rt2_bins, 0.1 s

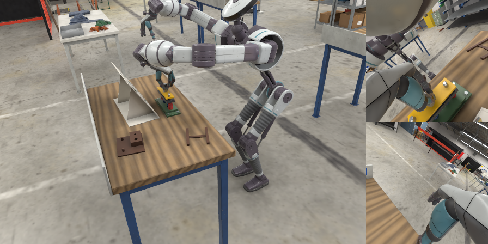R 593 -515 334, 1 1 -100, 31 -95 -1, 119, tips 21 -14 152, 30 130 154, 6 130 155. L 653 8 147, 0 0 -100, 96 -28 0, 1, tips 35 -48 151, 33 -64 154, 9 -75 152. Base. Camera 1109 1620 894, -27 -81 -52, -93 37 -8

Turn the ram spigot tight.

0 128 128 128 128 128 128 0 128 128 128 128 128 128 128 128 128 128 128 128 128 128 128 255 128 128 128 128 128 128 128 128 128 128 128 128
